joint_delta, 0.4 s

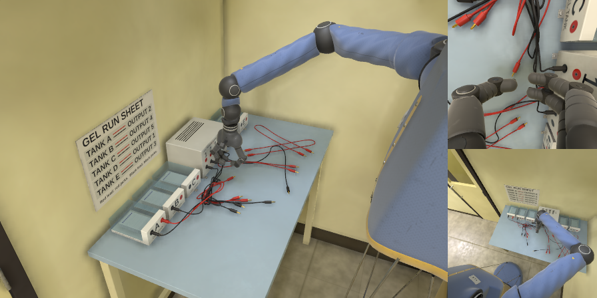R joints 82 41 -104 94 -69 -11 139, 788 -270 80, 6 -1 -100, 100 4 6, 17, tips 0 -21 158, 15 19 160, -15 19 160. Torso joints 903. Base. Camera 136 843 1016, 43 -71 -55, -86 -51 -2

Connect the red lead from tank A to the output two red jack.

R466469510478499476633501t500500500i500501500m500501500 B500500500
